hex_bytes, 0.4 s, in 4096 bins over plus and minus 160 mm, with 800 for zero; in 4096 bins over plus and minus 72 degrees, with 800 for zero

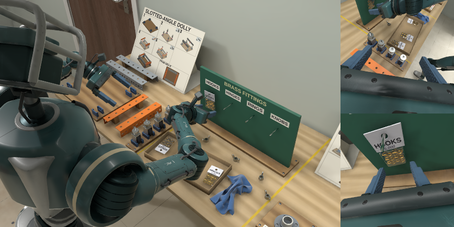R 88 959 1120, 57 48 67, 75 2 -66, 57. L -245 841 1105, 76 58 -30, -37 0 -93, 110. Base. Camera 1058, -4 65 76, 100 6 0

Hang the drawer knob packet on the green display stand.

78F7FA71F800800800723800800800800800800000800800800
